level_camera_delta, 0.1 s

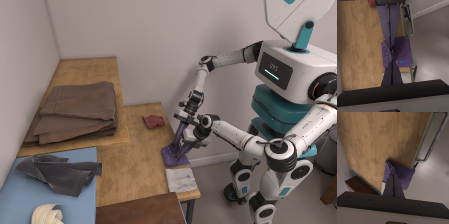R 61 753 849, -37 81 -46, 84 50 21, 3. L 77 757 766, -45 88 14, 88 41 22, 3. Base. Camera 1575, 1 55 83, 100 -3 0

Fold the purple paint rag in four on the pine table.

R513511503499500502497 L512509504499500502498 B500500500
